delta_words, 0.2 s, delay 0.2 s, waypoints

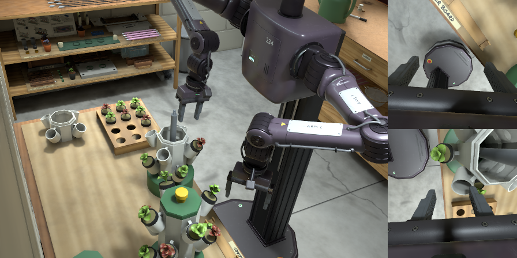R 51 878 1183, -10 99 -9, -87 -13 -48, 55. L 239 949 875, 0 100 0, -94 0 34, 110. Base. Camera 1138, 5 62 78, 100 -8 0

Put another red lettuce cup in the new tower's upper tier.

R left 99 down 46 away 94 tipaway 1 cw 19 tipright 3 L right 0 B500501500
